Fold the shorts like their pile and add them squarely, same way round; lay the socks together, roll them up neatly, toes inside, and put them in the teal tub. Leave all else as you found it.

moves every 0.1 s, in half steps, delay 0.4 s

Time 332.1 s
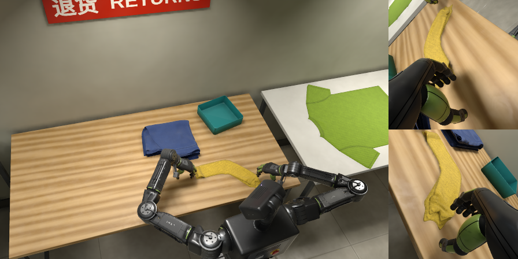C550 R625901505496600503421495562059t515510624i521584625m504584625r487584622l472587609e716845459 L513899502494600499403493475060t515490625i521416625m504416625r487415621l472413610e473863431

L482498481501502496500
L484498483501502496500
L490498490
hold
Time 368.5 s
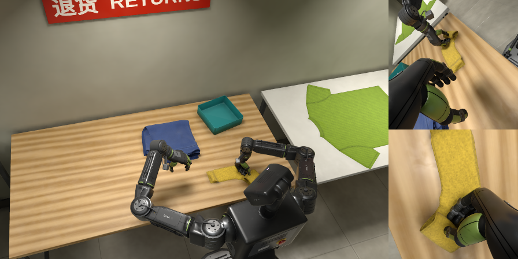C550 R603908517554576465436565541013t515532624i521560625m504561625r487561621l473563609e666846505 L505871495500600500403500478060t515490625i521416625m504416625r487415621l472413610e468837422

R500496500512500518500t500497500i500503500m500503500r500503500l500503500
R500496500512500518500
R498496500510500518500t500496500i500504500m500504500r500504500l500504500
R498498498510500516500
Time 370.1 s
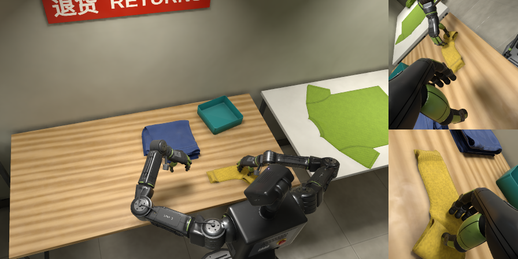C550 R600908519504600497416505554037t515521624i521573625m504573625r487574622l473575609e693846489 L505871495500600500403500478060t515490625i521416625m504416625r487415621l472413610e468837422

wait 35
R508488498503504503500t500501500
R514478499504508507500t501502500i500501500r500497500l500497500
R520482496504508507500t500501500i500499500r500499500l500499500
R521490491506506507500t500501500i500501500r500497500l500497500
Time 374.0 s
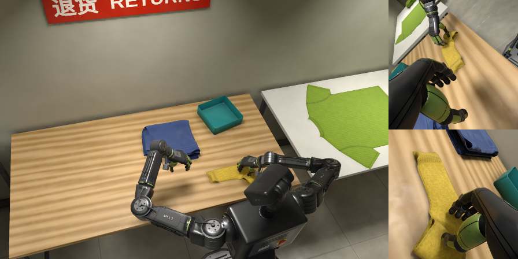C550 R600908519500600500416500555038t515520624i521573625m504573625r487574622l473575609e694846489 L505871495500600500403500478060t515490625i521416625m504416625r487415621l472413610e468837422

R523494485505504505500i500499500m500499500r500501500l500501500
R524494480503504505500t500501500i500501500m500501500r500498500l500498500
R526496480503504505500t500505499i500498500m500499500r500497500l500497500
R526498480505504505500t500501500r500501500l500501500
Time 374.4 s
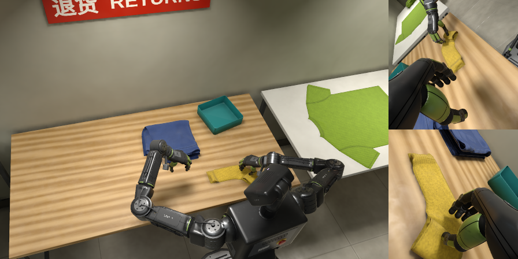C550 R602905519497600502419496558036t515522624i521573625m504573625r487572622l473574609e697844486 L505871495500600500403500478060t515490625i521416625m504416625r487415621l472413610e468837422

R526500480505504505500t500503499i500499500r500502500
R527502482506506507500t500498500
R523506485506504507500
R517510486503502505500
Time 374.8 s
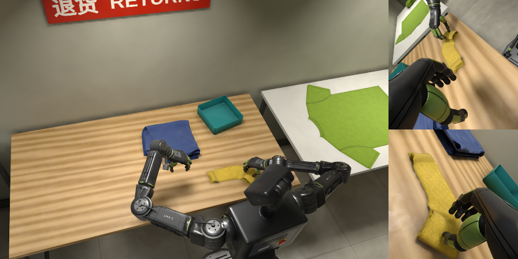C550 R607904516492600505421491561035t515523624i521573625m504573625r487570622l473572610e703841480 L505871495500600500403500478060t515490625i521416625m504416625r487415621l472413610e468837422

R510514490503502503500
R505518495503502503500
R503522497
R501524496
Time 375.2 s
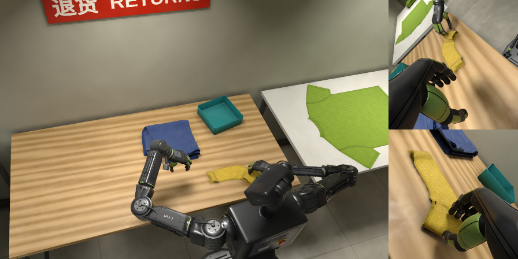C550 R613905512488599510424484563033t515524624i521572625m504572625r487572622l473574610e708838474 L506871495500600500403500478060t515490625i521416625m504416625r487415621l472413610e468837422

R501516496
R502506498
R502502498500500500500
Ri500499501
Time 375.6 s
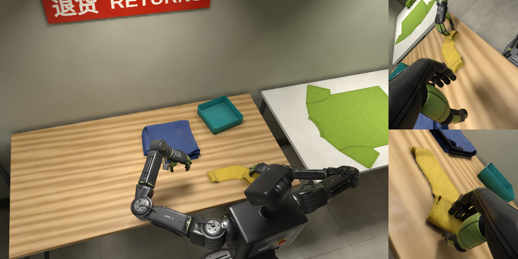C550 R614909511486598512425481563034t515523624i521572625m504572625r487572622l473574610e709839473 L505871495500600500403500478060t515490625i521416625m504416625r487415621l472413610e469837422

Rm500499501
hold
hold
hold
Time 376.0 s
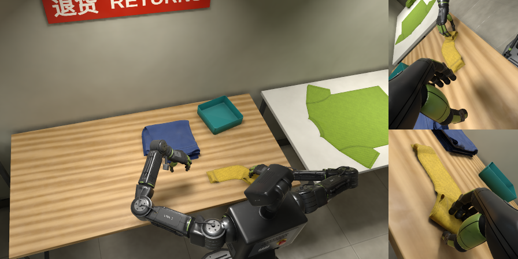C550 R614911511485598512425481563034t515523624i521572625m504572625r487572622l473574610e709839473 L506871495500600500403500478060t515490625i521416625m504416625r487415621l472413610e469837422

hold
R500502500500500502500t500501500i500496499m500499500r500492500l500492500
R498502500503500503500t501505499i500494498m500498499
R498502500503500503500t500501500i500498499m500499499
R498502498502500502500t500504500i500497500m500499500
R498500498502500502500t500502501m500497501r500502500l500502500
R498500500t500503501i500497501r500501500l500500499
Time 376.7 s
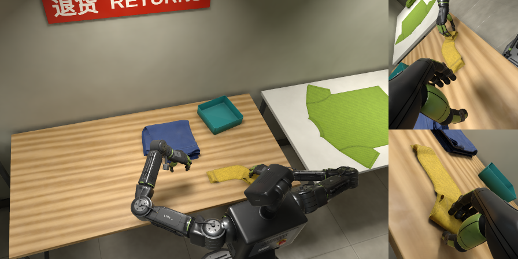C550 R614911511484598513425480563033t515523624i521570626m504571625r487570622l472573610e709839473 L505871495500600500403500478060t515490625i521416625m504416625r487415621l472413610e469837422

R498500500t500503500i500497500m500496500
R496500501t500504499m500499500r500496500l500496500
R497498503497500497500t500509498i500496499m500498500r500495500l500496500
R497498503492500491500t501511497i500494498m500498499
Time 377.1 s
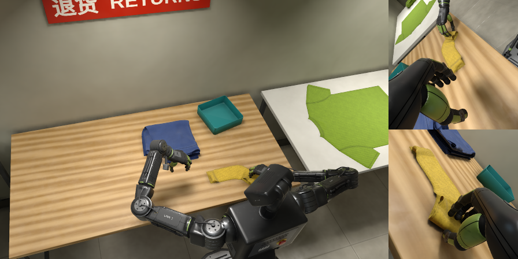C550 R613911512482597515426476563026t515527624i521567625m504568625r487565622l472567610e709840472 L506871495500600500403500478060t515490625i521416625m504416625r487415621l472413610e469837422

R495496503486500485500i500495499l500498500
R493496506483500479500m500499500r500498500l500498500
R493496506483500477500
R495496503483500477500t500503499i500497499
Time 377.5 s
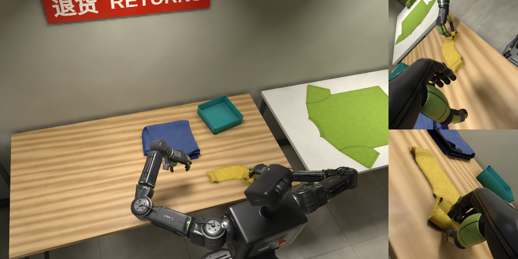C550 R613911512483597515425477563018t515531624i521564625m504565625r487562622l472564609e708840473 L506871495500600500403500478060t515490625i521416625m504416625r487415621l472413610e469837422

R495496503483500479500m500499500
R495498503484500481500t500503499
R495498503484500481500
R493498504483500479500l500499500e463504537
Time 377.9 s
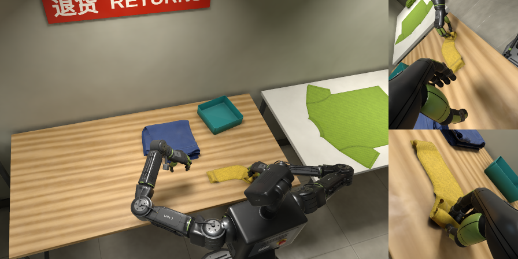C550 R612910513496600503424495564009t516538622i521561624m504563624r487560622l472562609e704842478 L505871495500600500403500478060t515490625i521416625m504416625r487415621l472413610e469837422

R493498504483500479500
R495498503484500481500
R496498501489500488500t501503500i499498500r500499500
hold
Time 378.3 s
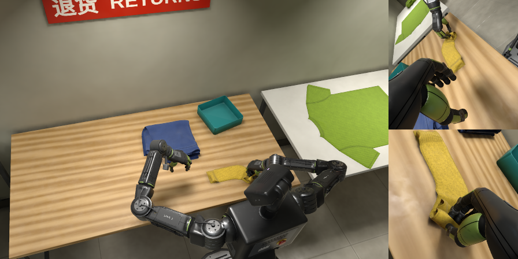C550 R611910514511599490424515563007t516538622i521560624m504561624r487559622l472561609e698844485 L505871495500600500403500478060t515490625i521416625m504416625r487415621l472413610e468837422

Rm500500501
Rt500504499i500497500r500499500l500499500
Rm500499501
Rt500505499i500496499r500498500l500498500
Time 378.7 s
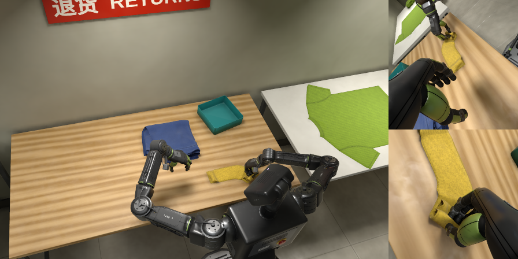C550 R610909514524595479427532561006t515538622i521559624m504561623r487559622l472560609e691845492 L505871495500600500403500478060t515490625i521416625m504416625r487415621l472413610e468837422

Rm500499500
Rt501506499i500496499m500499500r500498500l500498500
Rm500499500
Rt501506498m500498500
Ri500495499r500499500l500499500
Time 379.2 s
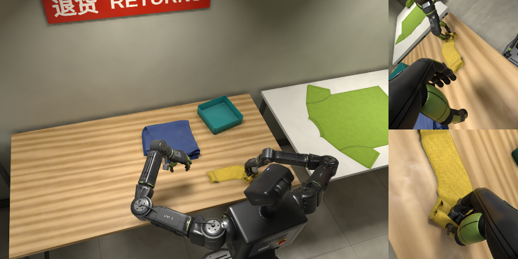C550 R610909514524595479427532561004t515539623i521558624m504559624r487556622l472558609e690845492 L505871495500600500403500478060t515490625i521416625m504416625r487415621l472413610e468837422

R498494498502498498500t501506498
R496486499505496493500r500499500l500499500
R492484500504494491500t501507498i500495498m500498500r500499500l500499500
R490484500502492491500i500494498r500499500
R490484502502490491500r500499500l500499500
R490486502502490491500r500499500
R490488500502488489500m500498499
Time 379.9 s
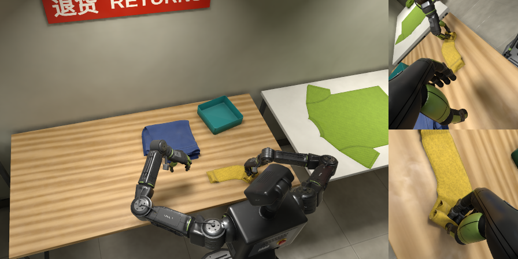C550 R610908514527595481427533560003t516540623i521557625m504558624r487555622l472557609e689845493 L505871495500600500403500478060t515490625i521416625m504416625r487415621l472413610e468837422

R488488501502486489500r500499500l500499500
R488488501503484487500
R486488501505480487500
R486488501505478485500
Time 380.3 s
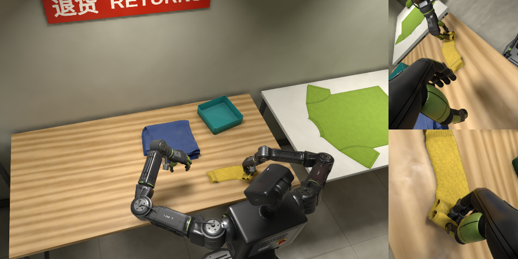C550 R608905515534593485425537556002t516540623i521557625m504558625r487554622l472555609e685844496 L505871495500600500403500478060t515490625i521416625m504416625r487415621l472413610e468837422

R486490503503478485500
R484492501501478485500
R486494501501478485500
R486494501499478486500
